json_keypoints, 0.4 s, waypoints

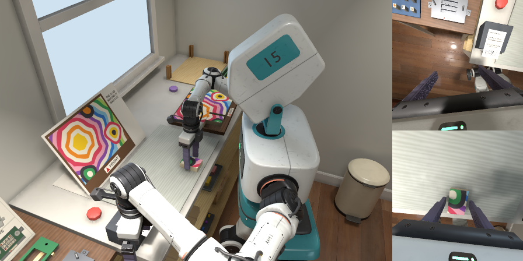R 328 -175 899, 0 1 -100, -35 -94 0, 72. L 419 340 1052, 0 0 -100, 0 -100 0, 128. Base. Camera 244 796 1805, 5 -79 -61, -100 -7 1
{"right": {"points": [328.6, -175.9, 1019.5, 344.3, -132.1, 899.7, 312.0, -218.5, 899.3]}, "left": {"points": [419.0, 340.4, 1172.4, 419.1, 266.4, 1052.4, 419.0, 414.4, 1052.4]}, "base": [0.0, 0.0, 0.000]}

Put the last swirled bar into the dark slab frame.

{"right": {"points": [328.2, -175.0, 1019.5, 339.1, -144.6, 899.5, 316.8, -206.0, 899.6]}, "left": {"points": [418.9, 340.3, 1172.2, 419.2, 266.3, 1052.2, 419.0, 414.3, 1052.2]}, "base": [0.0, 0.0, 0.001]}
